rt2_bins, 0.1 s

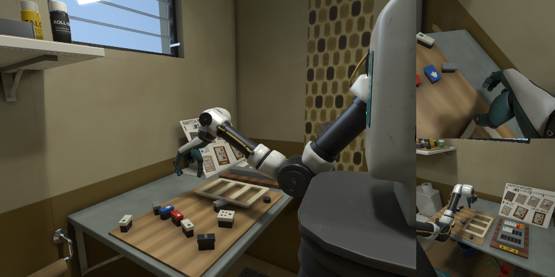R 588 -249 115, 3 1 -100, 98 18 3, 58, tips 15 10 124, 23 83 125, 6 83 125, -10 40 66, -22 39 59. Base. Camera 102 443 393, 49 -85 -18, -87 -50 -4

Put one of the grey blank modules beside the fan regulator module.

0 134 143 128 129 128 150 100 128 128 128 128 128 128 128 128 128 128 128 128 128 128 128 128 128 128
